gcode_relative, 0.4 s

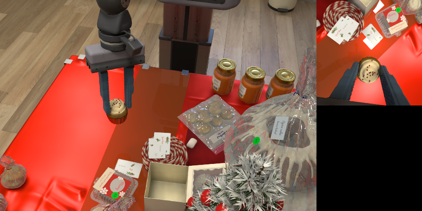R 500 -95 150, 19 1 -98, 62 -78 11, 46. Camera 1013 122 726, -67 -14 -72, -22 98 1

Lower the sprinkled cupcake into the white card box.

G91 G1 X59.7 Y69.2 Z15.7 A0.2 B0.4 C4.5 S45.6
